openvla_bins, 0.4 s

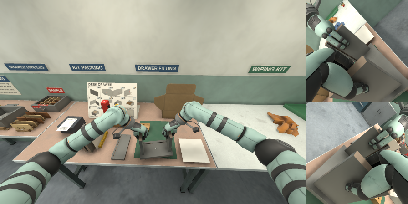R 89 191 569, 0 81 59, -100 6 -8, 8, tips 14 29 104, 19 49 105, 5 49 105. L -60 197 553, 2 81 58, -99 9 -9, 8, tips 11 -24 105, 17 -44 104, 5 -45 104. Base. Camera 629, 0 -81 -59

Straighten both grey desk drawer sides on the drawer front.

128 128 127 128 128 128 0 126 119 134 129 134 132 128 131 129 128 125 125 128 128 128 0 126 138 134 128 122 132 128 125 130 128 128 128
